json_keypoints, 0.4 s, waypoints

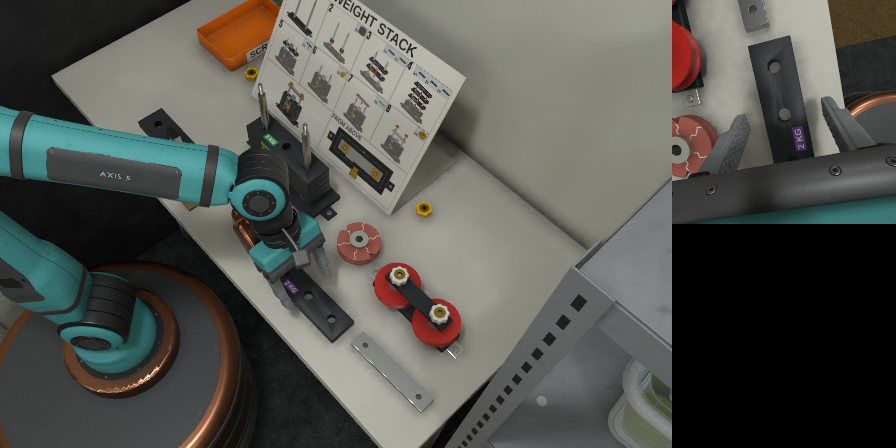R 192 -436 56, -15 -36 -92, -93 38 0, 76. Camera -195 -677 1001, 47 22 -85, 43 -91 0
{"arm": {"points": [209.5, -392.3, 166.2, 236.3, -453.8, 55.8, 147.7, -417.7, 55.6]}}

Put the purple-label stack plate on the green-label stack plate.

{"arm": {"points": [211.4, -392.8, 126.1, 238.1, -454.5, 15.8, 149.4, -418.4, 15.7]}}
